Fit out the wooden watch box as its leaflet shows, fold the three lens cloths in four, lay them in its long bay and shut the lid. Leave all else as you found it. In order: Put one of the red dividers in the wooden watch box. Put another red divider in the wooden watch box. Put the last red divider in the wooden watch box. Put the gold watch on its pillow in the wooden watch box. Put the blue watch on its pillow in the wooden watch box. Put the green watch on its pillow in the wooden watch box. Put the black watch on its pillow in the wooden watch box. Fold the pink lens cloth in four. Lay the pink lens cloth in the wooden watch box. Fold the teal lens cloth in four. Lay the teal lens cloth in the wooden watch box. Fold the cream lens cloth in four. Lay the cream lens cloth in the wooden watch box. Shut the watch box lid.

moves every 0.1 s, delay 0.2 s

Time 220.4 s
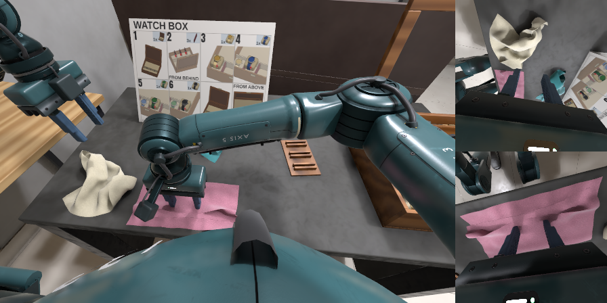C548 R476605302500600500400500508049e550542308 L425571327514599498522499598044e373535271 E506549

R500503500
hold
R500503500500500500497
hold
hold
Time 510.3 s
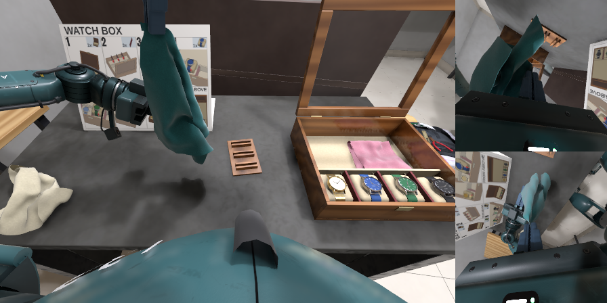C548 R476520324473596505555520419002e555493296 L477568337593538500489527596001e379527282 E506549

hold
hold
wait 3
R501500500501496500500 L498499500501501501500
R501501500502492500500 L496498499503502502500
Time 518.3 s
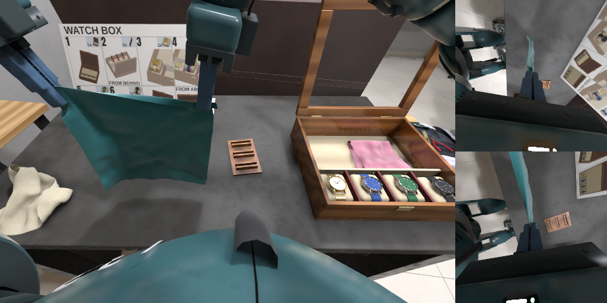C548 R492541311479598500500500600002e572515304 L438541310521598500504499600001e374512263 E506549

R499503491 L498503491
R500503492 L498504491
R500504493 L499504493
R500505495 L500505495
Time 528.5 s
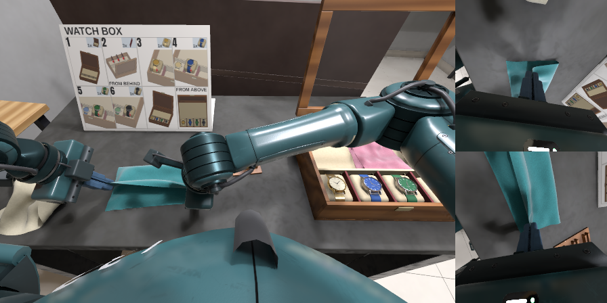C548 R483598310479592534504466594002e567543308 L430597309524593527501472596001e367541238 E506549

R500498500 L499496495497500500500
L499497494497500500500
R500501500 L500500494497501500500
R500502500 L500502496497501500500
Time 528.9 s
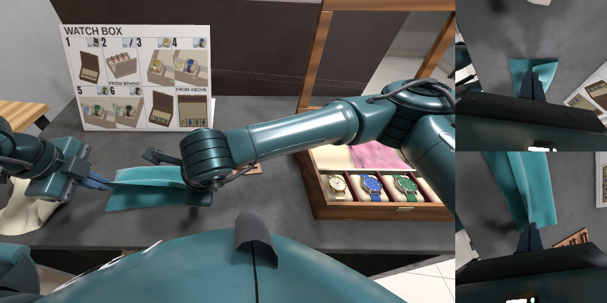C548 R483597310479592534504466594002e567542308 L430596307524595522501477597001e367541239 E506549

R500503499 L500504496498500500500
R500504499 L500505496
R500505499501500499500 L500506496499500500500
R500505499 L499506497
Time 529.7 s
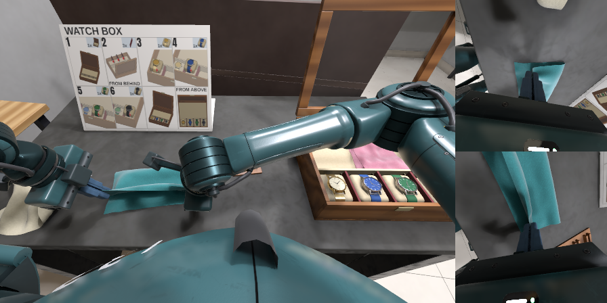C548 R483600309480592535504465594002e566544308 L430599304524595518502481598001e367541238 E506549

R500505499501500500500 L500506499
R500504499 L500505499
R500504499501500500500 L500505499
R500504499 L500504499
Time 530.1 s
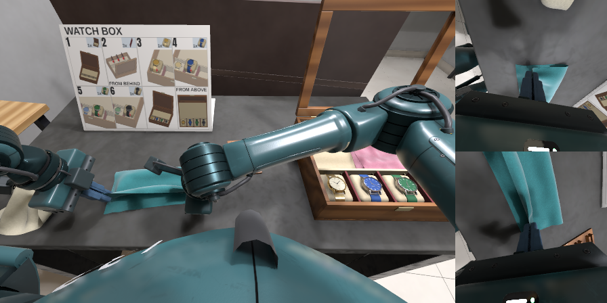C548 R482602309480591536504464593002e566545307 L430602303524596517502482598001e367541238 E506549

R500503500 L500503499
R500502500 L499502499
hold
L500501500
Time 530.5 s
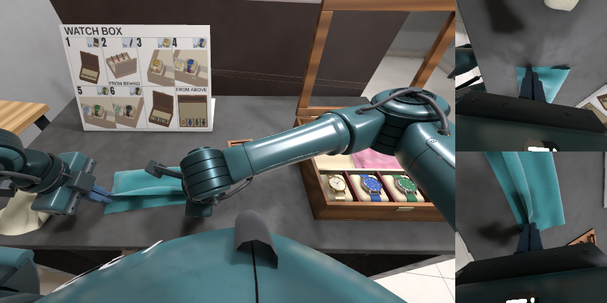C548 R482604309480591536504464593002e565546307 L430603303524595517502482598001e367541238 E506549

hold
L500500500
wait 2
R501500500500500500515 L500500500500500500514
R501500500500500500516 L499500499500500500516
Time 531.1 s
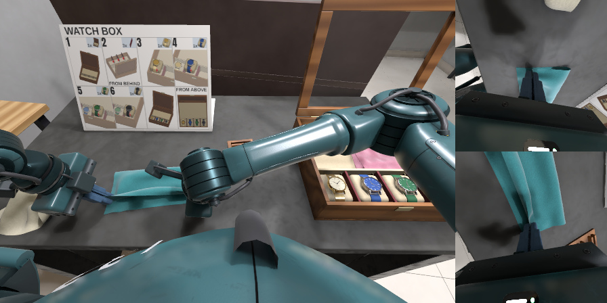C548 R482604309480591536504464593002e565546307 L430603303524595517502482598001e367541238 E506549

hold
R499500499 L500500498
L500500499
hold
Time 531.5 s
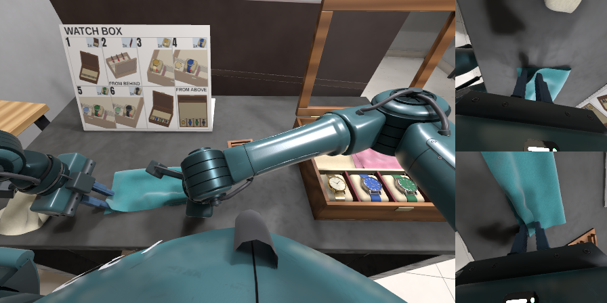C548 R483604309480591536504464593018e565546307 L430603302524595517502482598017e367541237 E506549

hold
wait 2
R501499499 L499499499499500500500
R502497497 L498498497498500500500
R504495495 L497496495496501500500
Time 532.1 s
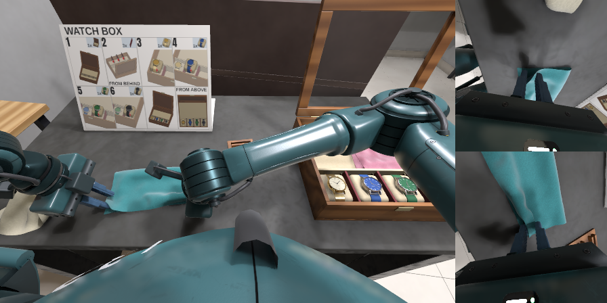C548 R482604308480591536504464593018e565546307 L430603302524596517502482598017e367541237 E506549

R504494494 L496495494495501500500
R504494494500501500500 L496494494495501501500
R503492495499502500505 L496493495495502501506
R502489495498503501500 L498490497495503501500
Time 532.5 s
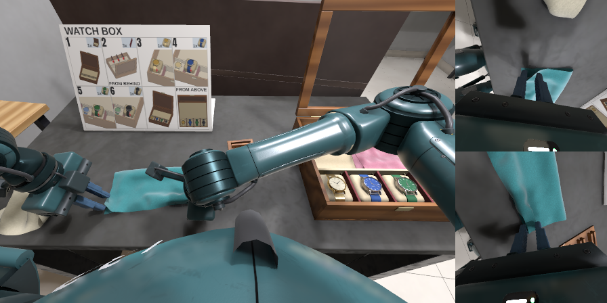C548 R484602306480591536504464593018e566545307 L428602300524596511503488599017e367541237 E506549

R501487496497505501500 L499487499494504501504
R501484496495506500500 L501484500494506502500
R500483497495506500500 L501483501494506502500
R499486498496506501500 L501486501496505502500
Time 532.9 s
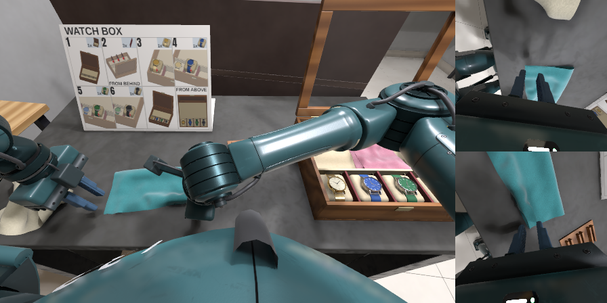C548 R485597304481592534509467594023e566543308 L427597299523597502508496600023e367540239 E506549

R499491499497504501500 L501491501497503501500
R499496499498502500504 L501496500
R500499500
R500500500
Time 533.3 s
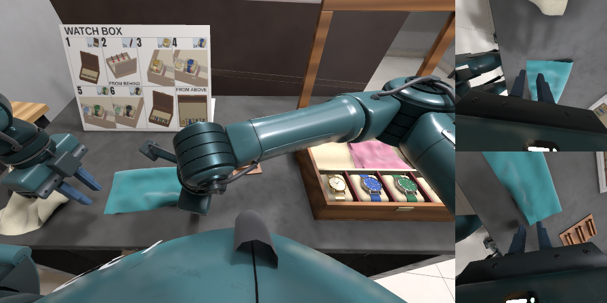C548 R485592303482594530516472595023e566541308 L428592299521598495514502599023e367538245 E506549

R500500500501500500497 L500500500500501500500
R500500500
hold
hold
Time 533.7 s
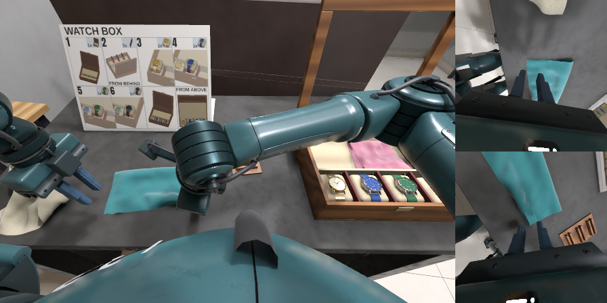C548 R485592303483594531517472595024e565541308 L428591299521598495515502599023e367538245 E506549

R498500499499503501503 L502500504500503500503
R495500499499507502507 L504500508499507501508
R492499498499510502500 L506500512498511501500
R491499498499512503505 L507499514498513500505
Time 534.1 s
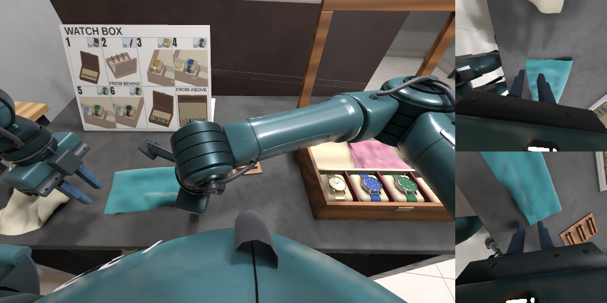C548 R484592303483594531520473594030e565541308 L428591300521598494518502598030e367538247 E506549

R491499498500514503500 L507498515498514500500
R491500498500514503505 L507498515498515500505
R490499497499514503500 L507499516498515501500
R490499497499514504505 L508499515498514501504e510490528
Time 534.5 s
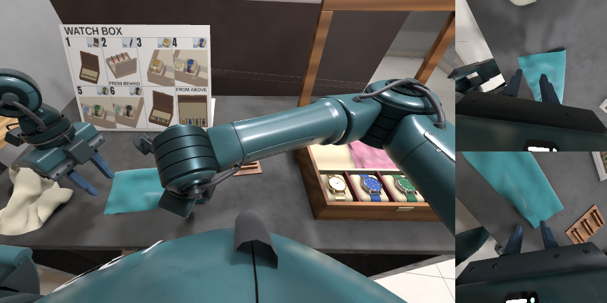C548 R480591302485593533538475589040e560543308 L431591306518598487537505593040e369534258 E506549

R490499497499514504500 L508499515498514500500e511487526
R490499498499514503504 L507498515498515500505e512489525
R491499498499514503500 L507499515498515500500e512494524
R491500498500513503505 L509500513498514500505e512497523
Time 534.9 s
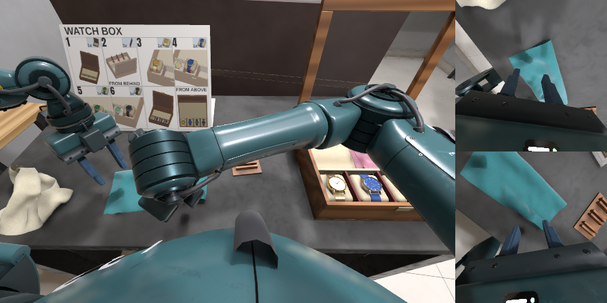C548 R476591301487593534557479579049e554544308 L434590313514597480556509582049e373529270 E506549

R490501499500513504500 L510501511499514499500e512496520
R490502500499514504505 L511502509500515498504
R490503501498514504500 L512503508500515497500
R491503502499514505505 L512503507500514497505
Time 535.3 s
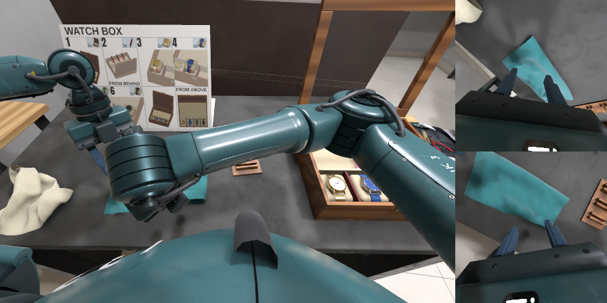C548 R472591300490593536573482566059e548546307 L438590318510596475573510568059e378527280 E506549

R490503501499514505500 L513503507501514498500
R490503501499514505504e491501498 L513503507501515498505
R490503501498514504500e491495499 L513503506500515497500
R491503502499514504505e491493499 L513503506500514497505
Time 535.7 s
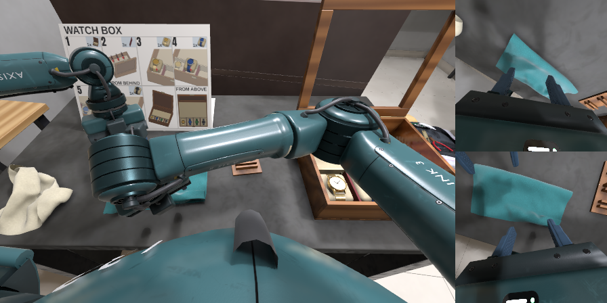C548 R468592301491593535586489550068e543549306 L443591321508596474586507550068e383526287 E506549

R490503502499514504500e490497498 L513503506500514497500
R490504501499514505504e490502497 L512504506500514497504
R491505501499512504500 L511506505500513497500
R492507502499511503500 L511507504500511498500
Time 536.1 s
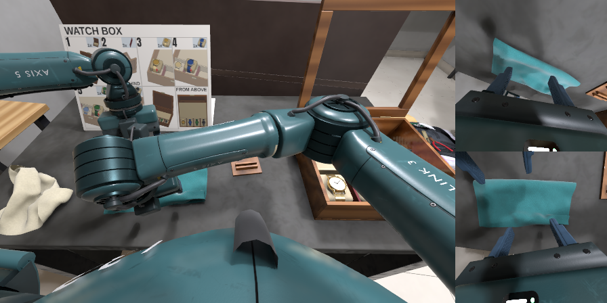C548 R464594302493593535595495530077e539547305 L449593324506596472595503531078e388526293 E506549

R493510503499509502500 L510509502501509499500
R493512503500506502500 L508512500501507499500
R494513504500504501500 L506513498500505499500
R496512503500503500505 L506512498500503500504
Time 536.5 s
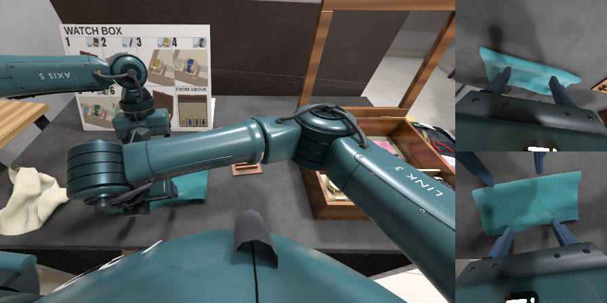C548 R460598303495594535599500515078e534550303 L454597325504596472599500514078e393528298 E506549

R497510502500503500500 L505510498500502500500
R498507502 L503507499500502500497
R499503501500501500497 L501504499
hold
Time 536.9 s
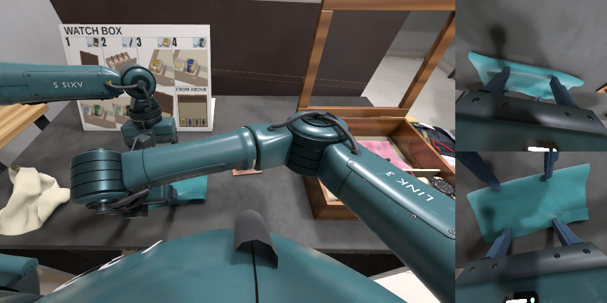C548 R458602304496594535599500511083e533552302 L455601325503596471599500511082e394529299 E506549

hold
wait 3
R500501500 L500501500
R500503500 L500503500
R500505500 L500505500
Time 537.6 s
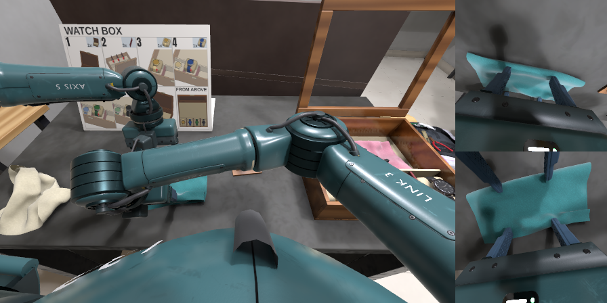C548 R458602304496594535599500510080e533552302 L456602325503596471600500510079e394530300 E506549

R500506501 L500505500
R500506501 L500505501
R500505500 L500505501
R500505499 L500505500
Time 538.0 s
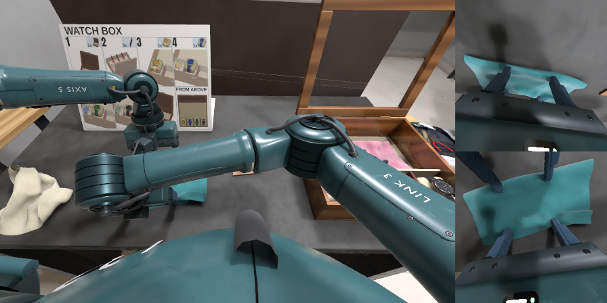C548 R458604304496594535599500510080e533553302 L456604325503596471600500510079e395531300 E506549

R500505499 L500505500
R500500500 L500499500
hold
hold
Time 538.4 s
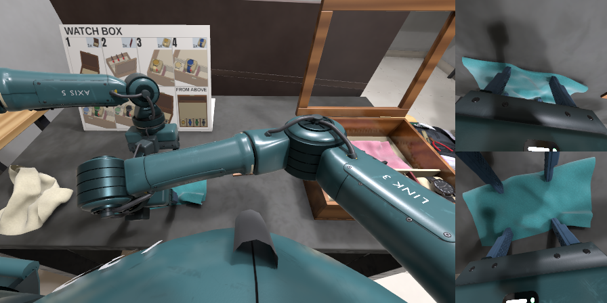C548 R458605304496593536599500510080e533554302 L456606325503596471600500510079e395532300 E506549

hold
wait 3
R500501500 L500502500
R500502500 L500503499
R500503501 L500504499
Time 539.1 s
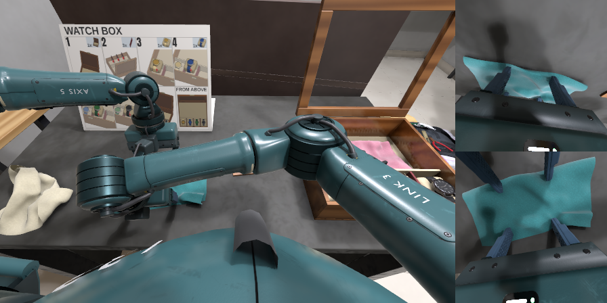C548 R458605304496594535599500510080e533553302 L456605325503596471600500510079e395531300 E506549

L500503499
L500504499
R500503501500500500490 L500504499500500500490
hold
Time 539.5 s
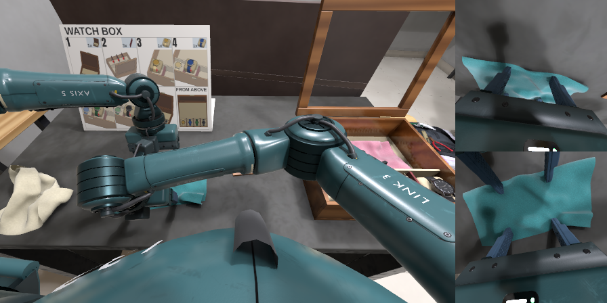C548 R458605304497594535599500510080e533554302 L456606325503596472600500510079e395532300 E506549

hold
R500503500500500500497 L499503499499500500497
hold
hold
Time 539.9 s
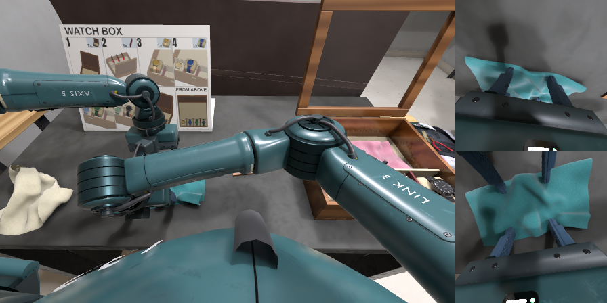C548 R458605305497593535599500510067e533554302 L456606325503596472600500510067e395532300 E506549

R500503500500500500490 L500503499500500500490
hold
R500503500499500500497
hold
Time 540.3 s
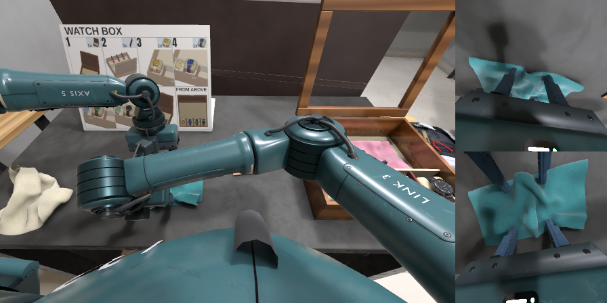C548 R458605304497593536599500510057e533553302 L456606324503596472600500510057e395532300 E506549

R500503501500500500490 L499504500499500500490
L499503500499500500490
L499503499500500500496
hold
